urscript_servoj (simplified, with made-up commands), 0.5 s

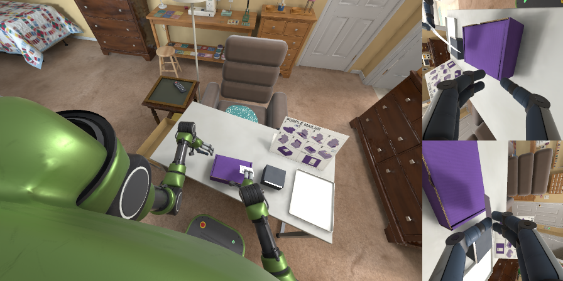R joints -41 -17 117 -8 -84 30, 434 -14 912, 83 16 -54, 53 9 84, 0, tips 0 -8 145, 12 6 146, -12 5 147. L joints 18 3 94 6 -97 -96, 484 235 864, 14 -71 -70, -13 68 -72, 26, tips 0 22 145, 12 -21 147, -12 -21 147. Torso joints 698. Base. Camera 95 31 1690, 49 24 -84, 44 -90 0
right: servoj([-0.7098, -0.2935, 2.0395, -0.1407, -1.4732, 0.5227])
right: rq_move(255)
right: set_thumb([0.000, -0.008, 0.145])
right: set_index([0.012, 0.006, 0.146])
right: set_middle([-0.012, 0.005, 0.147])
left: servoj([0.3132, 0.0487, 1.6435, 0.1045, -1.7000, -1.6815])
left: rq_move(203)
left: set_thumb([0.000, 0.022, 0.145])
left: set_index([0.012, -0.021, 0.147])
left: set_middle([-0.012, -0.021, 0.147])
set_torso([0.698])
set_base([0.000, 0.000, 0.0000])

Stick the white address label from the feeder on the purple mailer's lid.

right: servoj([-0.8658, -0.1801, 1.9080, -0.1624, -1.5178, 0.6629])
right: set_thumb([0.000, -0.004, 0.143])
right: set_index([0.012, 0.002, 0.144])
right: set_middle([-0.012, 0.002, 0.146])
left: servoj([0.3134, 0.0475, 1.6453, 0.1050, -1.7003, -1.6817])
set_base([0.000, 0.000, -0.0001])
